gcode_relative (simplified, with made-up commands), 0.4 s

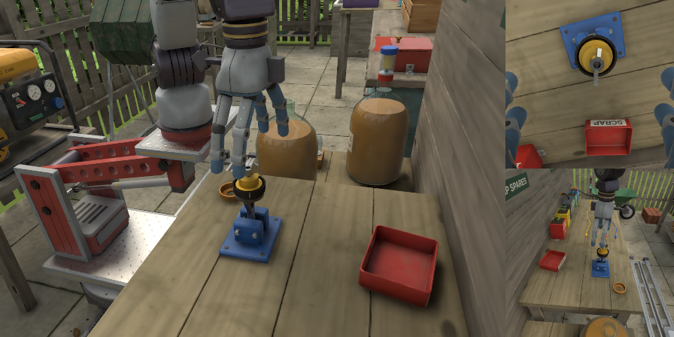R 647 -406 201, 1 0 -100, 21 98 0, 125, tips 18 -71 148, 18 70 147, -18 70 147, -18 -70 147. Base. Camera 804 -867 452, -28 81 -52, 95 30 -5

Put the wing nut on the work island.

G91 G1 X-3.5 Y2.2 Z-3.0 A0.0 B0.0 C-1.0 S114.0
M100 (thumb) -0.3 9.3 0.5
M100 (index) 0.0 -11.6 0.3
M100 (middle) 0.0 -11.4 0.4
M100 (ring) 0.0 11.4 0.3
